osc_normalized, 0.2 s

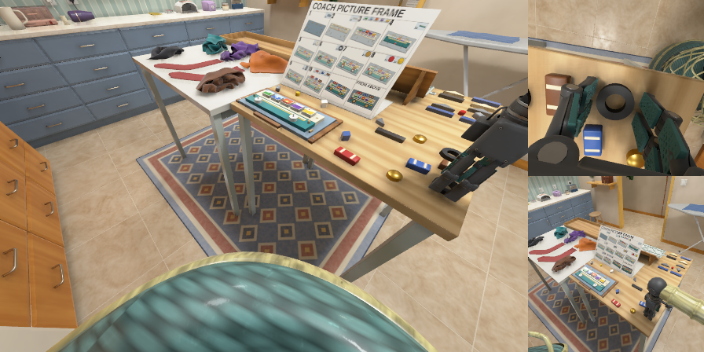R 498 -257 844, 0 0 -100, -86 50 0, 59. Base. Camera 110 29 1135, 62 25 -74, 38 -92 0

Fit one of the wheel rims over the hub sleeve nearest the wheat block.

[0.000, -0.003, -0.016, 0.000, 0.000, 0.000, 0.67, 0.000, 0.000, 0.000]
